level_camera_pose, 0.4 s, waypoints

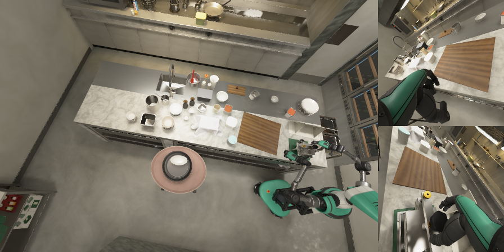R 1505 1659 440, 0 100 0, -63 0 78, 70, tips 15 4 125, 24 89 126, 6 89 126, -10 41 63, -21 39 58. L 1100 1594 317, -1 100 0, 50 0 -87, 26, tips 16 -18 106, 17 -76 107, 6 -43 74, -10 -40 66, -21 -39 59. Base. Camera 1925, 5 93 37, 100 -5 0
R876915360500600500437500578070t500500500i500500500m500500500r500500500l500500500 L775898329499600500550500413026t500500500i500500500m500500500r500500500l500500500 B500500500

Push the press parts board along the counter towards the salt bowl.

R876908360500600500437500578070r500499502l500500501 Li500499500r500500499l501500499
